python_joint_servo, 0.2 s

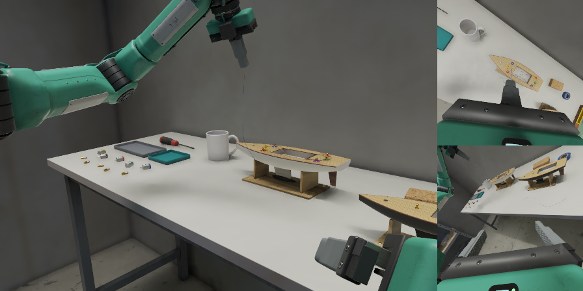R joints 44 21 -21 97 -88 87 -15, 608 -66 975, -2 90 -43, 89 -18 -42, 110. L joints 88 76 -51 94 -110 114 74, 531 618 1138, 29 27 -92, 90 -41 16, 0. Torso joints 537. Camera 477 -300 1153, -2 97 -25, 100 1 -4
right.servo_j([0.774, 0.370, -0.365, 1.700, -1.529, 1.518, -0.266])
right.gripper.move(0.110)
left.servo_j([1.537, 1.327, -0.882, 1.640, -1.920, 1.988, 1.292])
left.gripper.move(0.000)
torso.move(0.537)

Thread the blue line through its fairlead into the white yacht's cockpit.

right.servo_j([0.775, 0.371, -0.364, 1.702, -1.528, 1.518, -0.264])
left.servo_j([1.620, 1.231, -0.967, 1.547, -1.958, 1.981, 1.684])
